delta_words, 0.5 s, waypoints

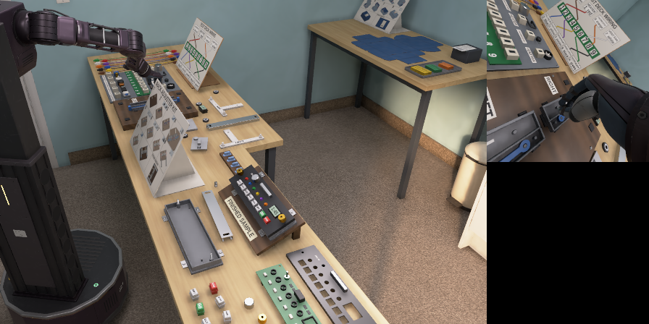R -420 839 1893, 4 100 4, 60 -5 80, 1, tips 13 33 104, 21 45 106, 5 48 105, -8 33 49, -17 32 45. Base. Camera 1707, 0 55 83, 100 0 0

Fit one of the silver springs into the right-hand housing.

R right 1 down 31 away 2 tipaway 0 close 1t501509497i499496499m500495498r500500500l501500500 B500500500
